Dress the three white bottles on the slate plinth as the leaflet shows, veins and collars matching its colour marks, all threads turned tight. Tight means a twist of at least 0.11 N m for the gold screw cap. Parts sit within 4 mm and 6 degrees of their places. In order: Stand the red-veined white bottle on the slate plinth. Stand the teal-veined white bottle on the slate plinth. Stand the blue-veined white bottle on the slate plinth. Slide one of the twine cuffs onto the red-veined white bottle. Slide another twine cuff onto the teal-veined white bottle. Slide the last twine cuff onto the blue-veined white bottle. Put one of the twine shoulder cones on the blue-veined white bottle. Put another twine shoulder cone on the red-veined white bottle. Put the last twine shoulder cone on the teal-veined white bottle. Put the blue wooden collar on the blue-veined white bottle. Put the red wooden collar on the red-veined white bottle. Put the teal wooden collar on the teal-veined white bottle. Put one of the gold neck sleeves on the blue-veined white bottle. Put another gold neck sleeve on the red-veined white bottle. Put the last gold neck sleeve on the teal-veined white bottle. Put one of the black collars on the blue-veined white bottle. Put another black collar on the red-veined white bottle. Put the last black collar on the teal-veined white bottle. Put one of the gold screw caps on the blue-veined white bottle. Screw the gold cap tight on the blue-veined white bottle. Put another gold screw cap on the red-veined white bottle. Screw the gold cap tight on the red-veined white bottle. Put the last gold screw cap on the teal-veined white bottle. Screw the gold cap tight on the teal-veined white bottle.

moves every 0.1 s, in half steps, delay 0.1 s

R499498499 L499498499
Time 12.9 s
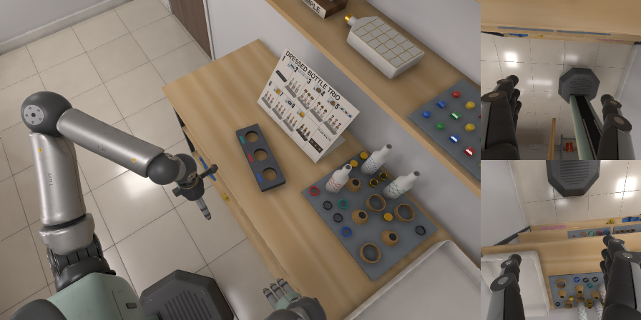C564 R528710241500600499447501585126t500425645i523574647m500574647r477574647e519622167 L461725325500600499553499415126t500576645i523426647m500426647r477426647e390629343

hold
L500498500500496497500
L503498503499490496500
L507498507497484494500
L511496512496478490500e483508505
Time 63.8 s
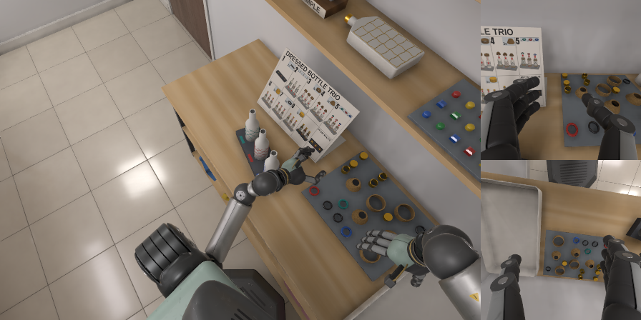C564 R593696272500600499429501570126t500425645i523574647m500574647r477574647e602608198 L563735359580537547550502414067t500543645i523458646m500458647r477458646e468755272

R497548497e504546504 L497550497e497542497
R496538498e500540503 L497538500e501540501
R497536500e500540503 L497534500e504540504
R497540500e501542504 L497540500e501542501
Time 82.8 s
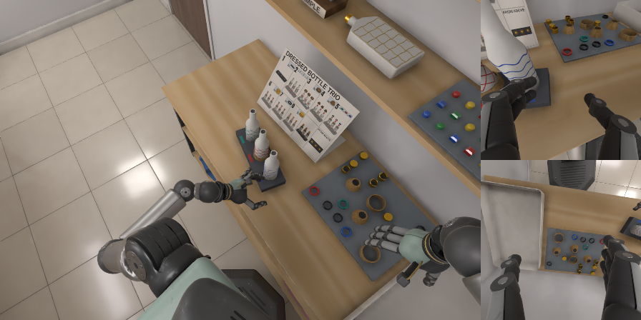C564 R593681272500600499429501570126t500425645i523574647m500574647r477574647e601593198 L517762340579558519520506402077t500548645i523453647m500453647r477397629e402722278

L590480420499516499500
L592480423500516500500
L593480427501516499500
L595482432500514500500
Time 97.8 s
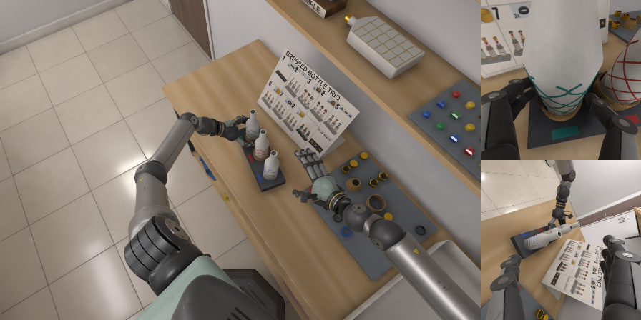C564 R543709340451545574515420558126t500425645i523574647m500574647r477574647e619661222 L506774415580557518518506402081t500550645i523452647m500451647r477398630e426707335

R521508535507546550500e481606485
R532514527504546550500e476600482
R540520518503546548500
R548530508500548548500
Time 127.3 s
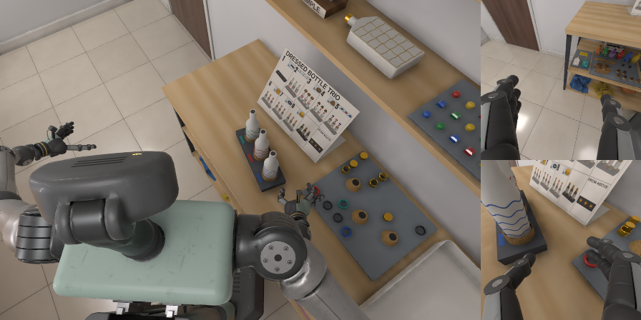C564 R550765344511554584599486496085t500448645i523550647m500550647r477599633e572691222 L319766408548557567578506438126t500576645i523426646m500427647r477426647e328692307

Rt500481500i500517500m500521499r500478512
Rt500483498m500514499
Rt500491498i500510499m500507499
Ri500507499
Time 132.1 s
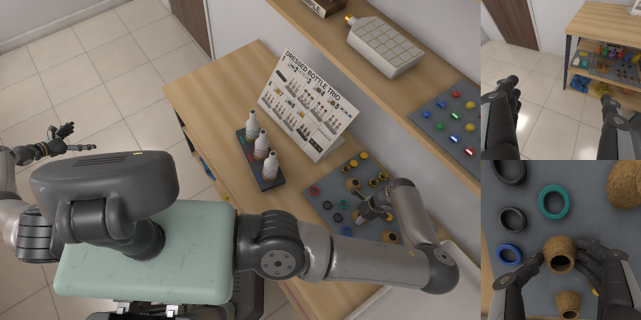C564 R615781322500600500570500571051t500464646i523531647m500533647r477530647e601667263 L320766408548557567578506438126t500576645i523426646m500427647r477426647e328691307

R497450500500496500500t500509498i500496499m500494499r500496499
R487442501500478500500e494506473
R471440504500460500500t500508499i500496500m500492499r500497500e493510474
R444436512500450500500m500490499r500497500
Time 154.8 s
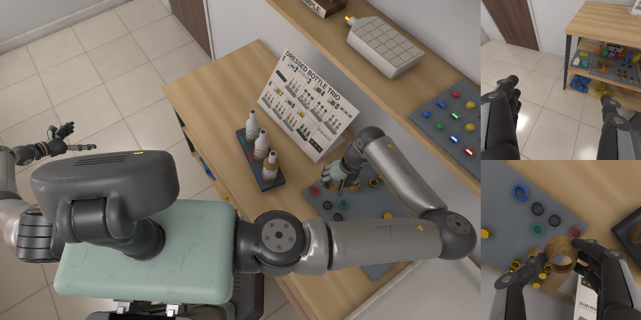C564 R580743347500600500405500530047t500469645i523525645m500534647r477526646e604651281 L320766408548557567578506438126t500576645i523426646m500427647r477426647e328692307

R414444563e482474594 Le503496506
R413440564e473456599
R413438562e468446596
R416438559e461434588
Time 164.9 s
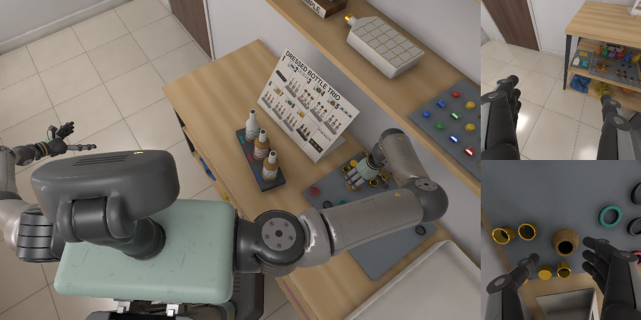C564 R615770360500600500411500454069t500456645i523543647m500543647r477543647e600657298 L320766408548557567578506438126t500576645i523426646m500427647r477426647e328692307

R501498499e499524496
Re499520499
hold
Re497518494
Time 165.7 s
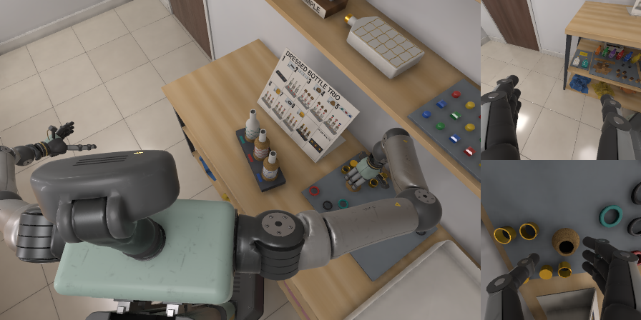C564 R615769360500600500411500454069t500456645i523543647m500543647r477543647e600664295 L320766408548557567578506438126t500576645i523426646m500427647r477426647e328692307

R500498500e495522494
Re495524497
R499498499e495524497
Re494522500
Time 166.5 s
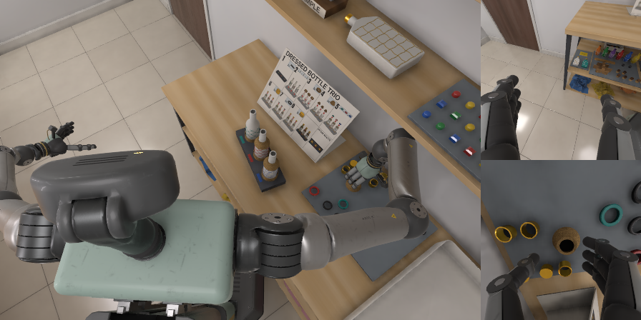C564 R615769360500600500411500455069t500456645i523543647m500543647r477543647e598674293 L320766408548557567578506438126t500576645i523426646m500427647r477426647e328692307

hold
hold
R491500490
R483504483e508484485
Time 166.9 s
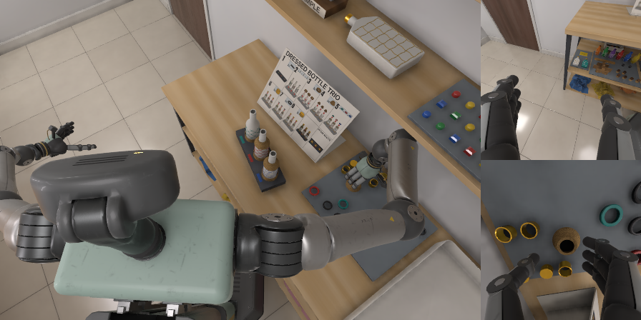C564 R615770360500600500411499455069t500456645i523543647m500543647r477543647e597677293 L320766408548557567578506438126t500576645i523426646m500427647r477426647e328692307

R487518485501500499500e505494493
R496532493
R500540497
R500540500t500502500i500498500m500498500r500498500
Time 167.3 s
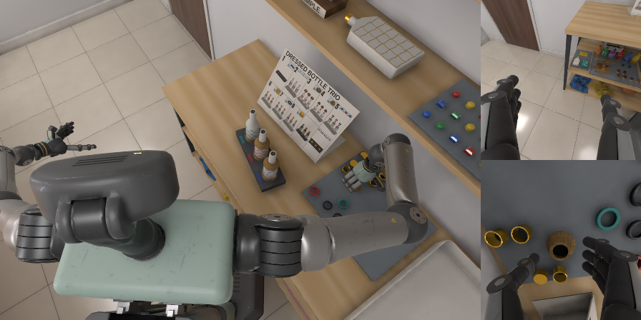C564 R613774357500600500411500455069t500456645i523543647m500543647r477543647e598676290 L320766408548557567578506438126t500576645i523426646m500427647r477426647e328692307

R499532499t500505500i500495500m500495500r500495500
R500520497t500509500i500491500m500491500r500491500
R500508497t500511500i500489500m500489500r500489500
Rt500504500i500497500m500497500r500497500
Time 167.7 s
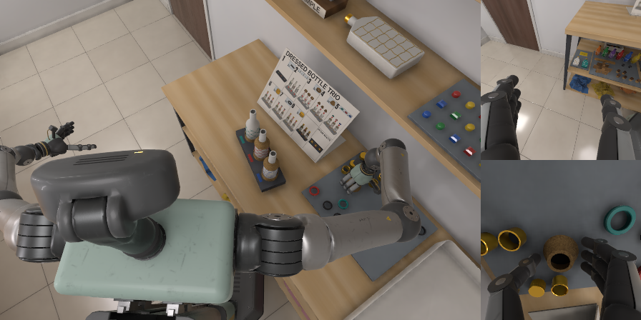C564 R613781358500600500411500455062t500459645i523539647m500539647r477539647e596680292 L320766408548557567578506438126t500576645i523426646m500427647r477426647e328692307

Rt500504500i500498500m500498500r500498500
Rt500507498i500497499m500496499r500497499
Rt500510498i500495499m500494499r500495499
hold
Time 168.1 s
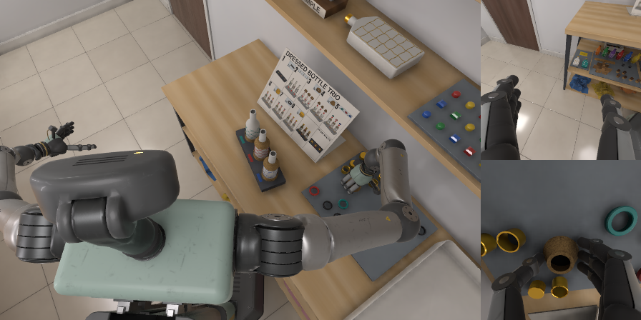C564 R613781358500600500411500455052t500465645i523533646m500534647r477533647e596680292 L320766408548557567578506438126t500576645i523426646m500427647r477426647e328692307

Ri500496500m500493499r500496500
R497498497t500507499m500491499
Ri500497500r500497500
Rt500507499m500490499
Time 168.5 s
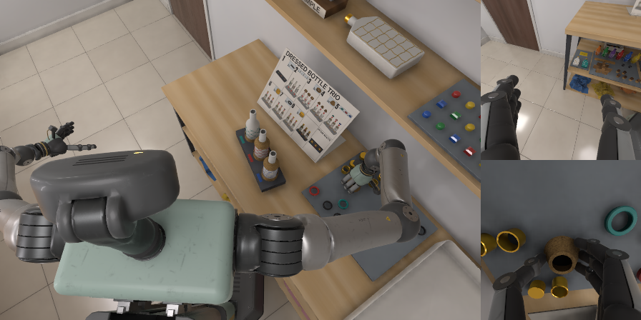C564 R613781358500600500411500455049t500468644i523528646m500535647r477528646e596680292 L320766408548557567578506438126t500576645i523426646m500427647r477426647e328692307

hold
Rt500507499
R500486500
R499462499
R497444494
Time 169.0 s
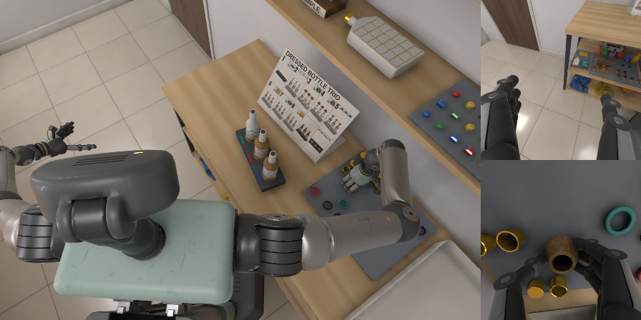C564 R613780358500600500411500455049t500468645i523527646m500535647r477527646e596679292 L320766408548557567578506438126t500576645i523426646m500427647r477426647e328692307

R492442488t500508499i500499500m500489498r500498500
R477452480
R454468469
R427474469
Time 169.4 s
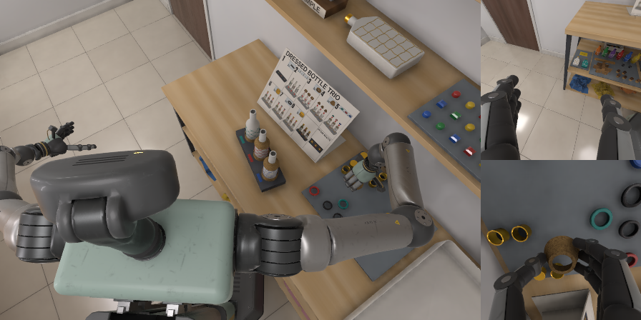C564 R611769356501600500411501455048t500469645i523527646m500535647r477527646e600672287 L320766408548557567578506438126t500576645i523426646m500427647r477426647e328692307

R404466486500500503500
R395456508
R395448524e497500530
R409450530501500501500e495496542
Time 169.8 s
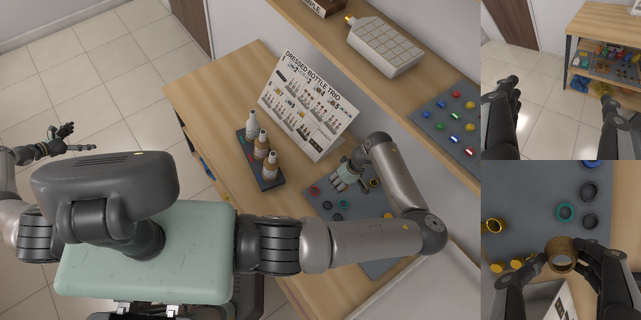C564 R592761352500600500411500455048t500469645i523527646m500535647r477527646e601667284 L320766408548557567578506438126t500576645i523426646m500427647r477426647e328692307

R432456532e495490545
R448466525e494482548
R453468523e494474548
R452466524500500503500e493472546
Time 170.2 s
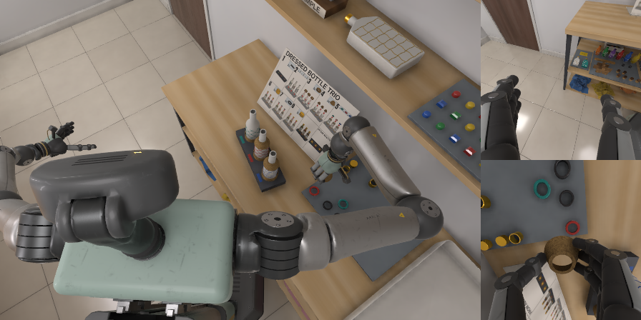C564 R576752359501600501411501454048t500469645i523527646m500535647r477527646e600664292 L320766408548557567578506438126t500576645i523426646m500427647r477426647e328692307

R450462528e490470552
R450462531e488464553
R447458537e484458560
R434444549e475450574
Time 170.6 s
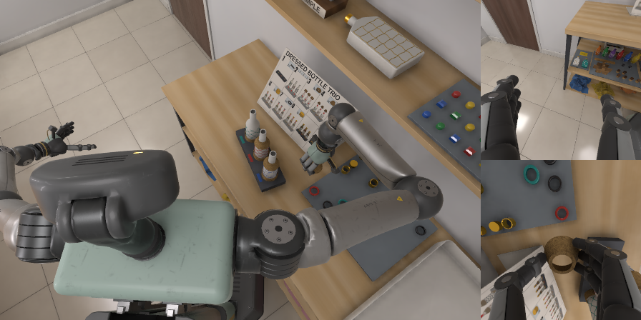C564 R565744365500600500411500454048t500469645i523527646m500535647r477527646e599657302 L320766408548557567578506438126t500576645i523426646m500427647r477426647e328692307

R425436557499500501500e464446586
R421432562e451438589
R423434564e446426583
R423432566501500501500e436416579
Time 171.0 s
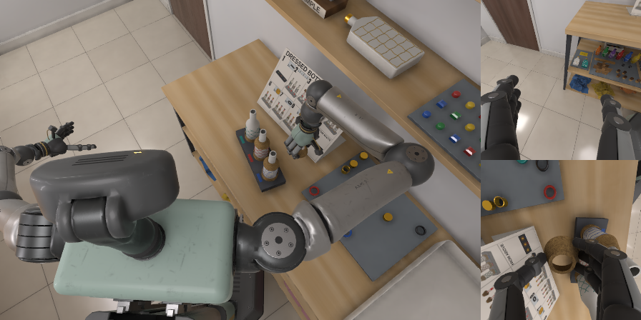C564 R549731377500600500411500454048t500469645i523527646m500535647r477527646e591645319 L320766408548557567578506438126t500576645i523426646m500427647r477426647e328692307

R425432567e425410572
R430436565e416410565
R431438570e407420559
R428438575e402442558
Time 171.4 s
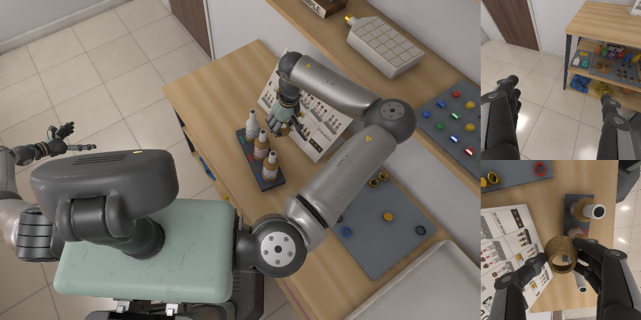C564 R532717392500600500411500454048t500469645i523527646m500535647r477527646e576626334 L319766408548557567578506438126t500576645i523426646m500427647r477426647e328692307

R431448573501500499500e403464554
R435458571e399470550
R444476563e407484543
R458502549e427506536
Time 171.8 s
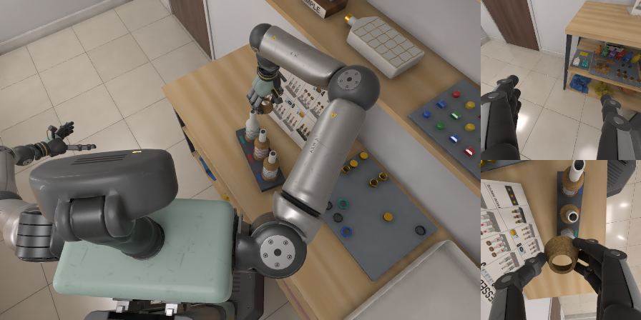C564 R516706408500600500411500455048t500469645i523527646m500535647r477527646e554615345 L319766408548557567578506438126t500576645i523426646m500427647r477426647e328692307

R473524530
R489534512
R501532501
hold
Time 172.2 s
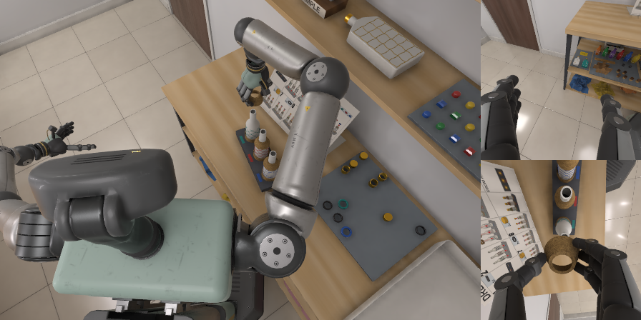C564 R509709416500600500411500454048t500469645i523527646m500535647r477527646e544618351 L319766408548557567578506438126t500576645i523426646m500427647r477426647e328692306

hold
R500498497
hold
R500508497
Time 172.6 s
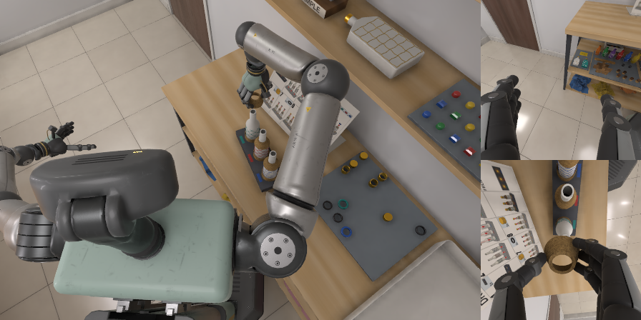C564 R509711416500600500411500454048t500469645i523527646m500535647r477527646e544619351 L319766408548557567578506438126t500576645i523426646m500427647r477426647e328692306

R497528494499500499500
R495546491
R493552490497500497500
R495552491
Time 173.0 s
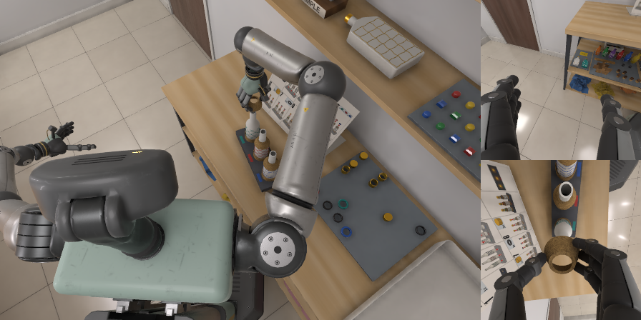C564 R508717415501600499411500454048t500469645i523527646m500535647r477527646e544622353 L319766408548557567578506438126t500576645i523426646m500427647r477426647e328692306

R497552494
R502546496
R503538495
R503528497
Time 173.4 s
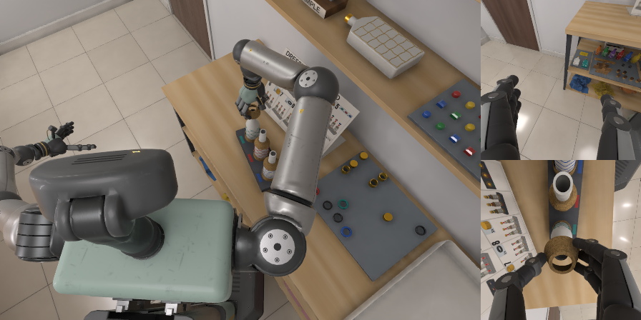C564 R507729414502600498411501454048t500469645i523527646m500535647r477527646e542629355 L319766408548557567578506438126t500576645i523426646m500427647r477426647e328692306

R503524497
R500528497
R502540496
R503548497e482526510
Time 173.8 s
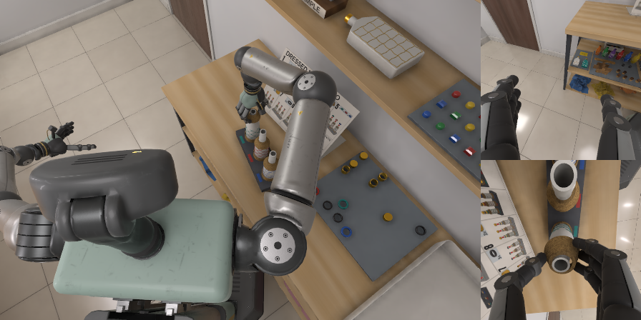C564 R507735414502600498411501454048t500469645i523527646m500535647r477527646e542633356 L319766408548557567578506438126t500576645i523426646m500427647r477426647e328692306

R501552499e482532510
R500544497t500505499i500499500m500493499
R502526496t500501500i500499500m500499500r500499500
R503510497501500499500t500499500i500501500m500501500r500501500
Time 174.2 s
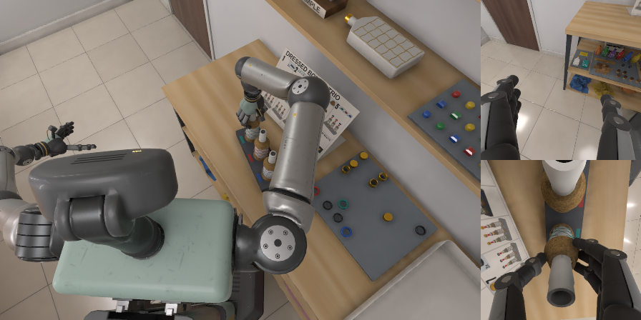C564 R507746414502600498411501455048t500468645i523527646m500535647r477527646e540639358 L319766408548557567578506438126t500576645i523426646m500427647r477426647e328692307

hold
Rt500499500i500502500m500501500r500502500
Rt500499500i500502500m500501500r500502500
Rt500496500i500505500m500505500r500505500
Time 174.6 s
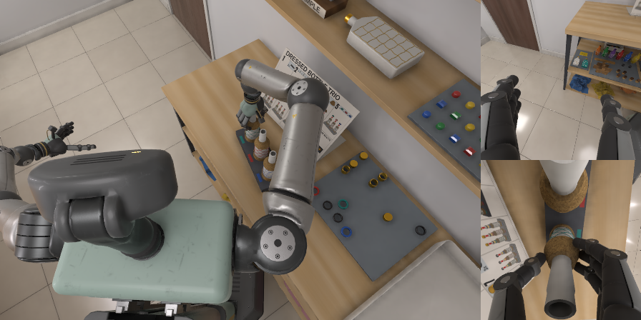C564 R507747414503600499411502455052t500467645i523527646m500536647r477528646e540640358 L319766408548557567578506438126t500576645i523426646m500427647r477426647e328692307

Rt500491500i500510501m500509500r500510501
Rt500490500i500510501m500509500
Rt500495500m500504500
R500496497m500499500r500503500
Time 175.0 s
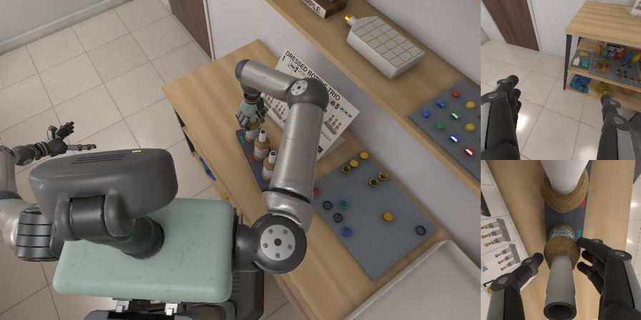C564 R507748414503600498411502455065t500461645i523535647m500543647r477536647e540640358 L319766408548557567578506438126t500576645i523426646m500427647r477426647e328692307

R500494497m500496500
Rm500496500
Rm500496500
hold
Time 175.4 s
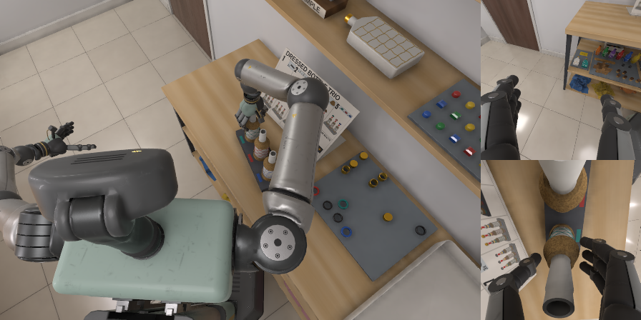C564 R507747414503600499411502455065t500459645i523538647m500541647r477538647e540640358 L319766408548557567578506438126t500576645i523426646m500427647r477426647e328692307

hold
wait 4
R503472497
R503444497
R502422496
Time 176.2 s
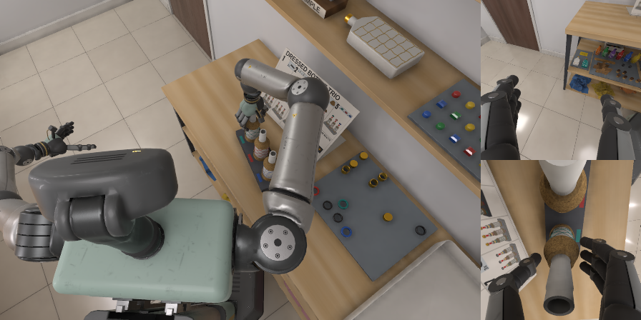C564 R507745414503600498411502454063t500459645i523538647m500539647r477538647e541638357 L319766408548557567578506438126t500576645i523426646m500427647r477426647e328692307

R502410496t500502500i500498500m500498500r500498500
R505408493t500501500i500499500m500499500r500499500
R514424485499500501500t500505499i500498499m500498499r500498499
R533444468499502501500t500501500i500499500m500499500r500498500
